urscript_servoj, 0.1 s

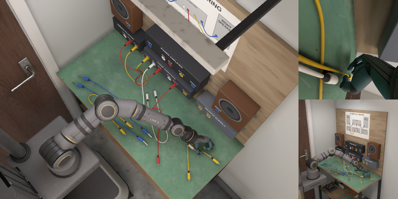R joints -1 68 -49 75 7 10 -5, 545 -386 5, -26 -63 -73, 93 -38 0, 9, tips 14 24 90, 15 55 91, 6 37 62. Torso joints 539. Base. Camera 86 -510 1593, 26 28 -92, 73 -68 0
servoj([-0.0224, 1.1910, -0.8566, 1.3072, 0.1178, 0.1725, -0.0950])
rq_move(226)
set_thumb([0.014, 0.024, 0.090])
set_index([0.015, 0.055, 0.091])
set_middle([0.006, 0.037, 0.062])
set_torso([0.539])
set_base([0.000, 0.000, 0.0000])

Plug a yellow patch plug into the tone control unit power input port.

servoj([-0.0078, 1.2607, -0.8694, 1.1688, 0.1313, 0.2550, -0.0592])
rq_move(227)
set_thumb([0.014, 0.024, 0.091])
set_index([0.014, 0.055, 0.092])
